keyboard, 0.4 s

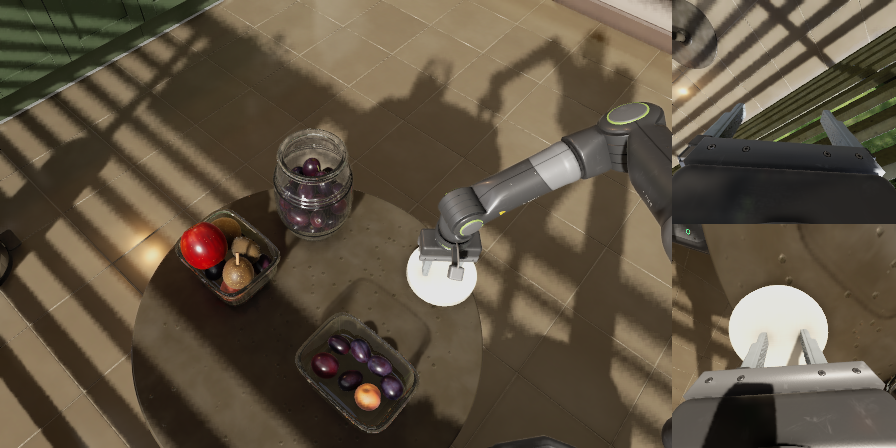R 232 921 505, 0 100 0, -100 0 2, 46. L -38 841 -308, 0 100 0, 16 0 -99, 110. Camera 950, 2 83 56, 100 -2 0

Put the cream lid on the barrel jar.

R> d10 w4
